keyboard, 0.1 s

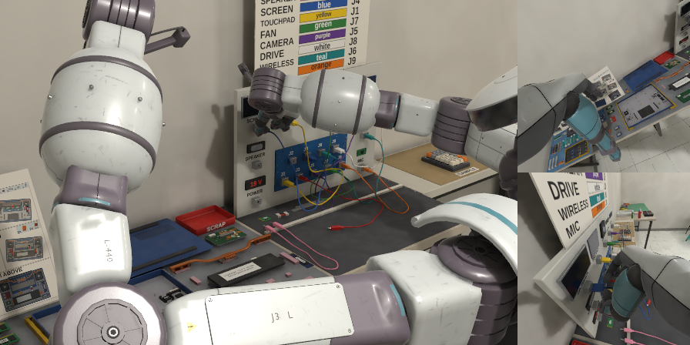R 33 630 1845, -35 80 48, 81 0 58, 7, tips 19 39 131, 28 77 136, 9 56 78. L -241 405 1097, 0 100 0, 63 0 -78, 119, tips 21 14 152, 30 -130 154, 6 -130 154. Base. Camera 887, 1 38 93, 100 -1 0

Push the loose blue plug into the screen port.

R> f6 s1 e1 x1 thumb 3 -1 0 index -1 -3 -1 middle 0 0 10
